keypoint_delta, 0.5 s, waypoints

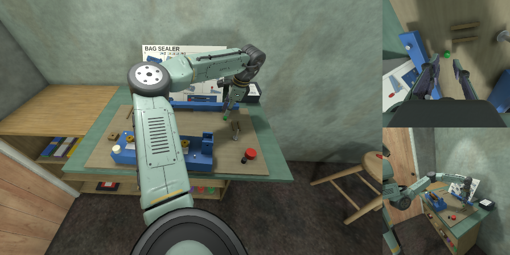R 168 446 535, -14 99 8, -20 5 -98, 30. Base. Camera 519, 0 73 69, 100 0 0

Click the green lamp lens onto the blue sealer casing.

R483513510531506482537501481 B500500500
